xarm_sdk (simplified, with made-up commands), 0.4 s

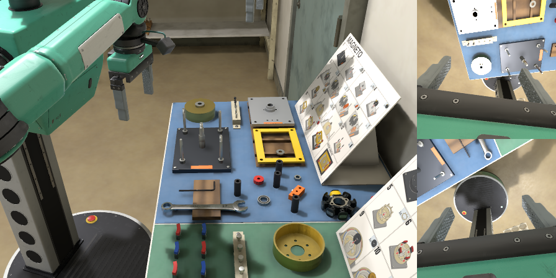R 403 -126 285, 0 -1 -100, 0 -100 1, 110. L 557 329 355, 0 -1 -100, 0 -100 1, 110. Base. Camera 814 -833 731, -27 78 -57, 95 32 -2
right.set_servo_cartesian([402.7, -126.2, 285.4, 179.7, 0.1, 0.0])
right.set_gripper_position(850)
left.set_servo_cartesian([557.0, 329.4, 354.8, 179.7, 0.1, 0.0])
left.set_gripper_position(850)
base.move(0.0, 0.0, 0.0)

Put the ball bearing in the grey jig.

right.set_servo_cartesian([403.5, -130.2, 284.3, 179.8, 0.1, 0.0])
left.set_servo_cartesian([557.5, 324.9, 355.4, 179.8, 0.1, 0.0])
base.move(15.0, -64.9, 0.0)
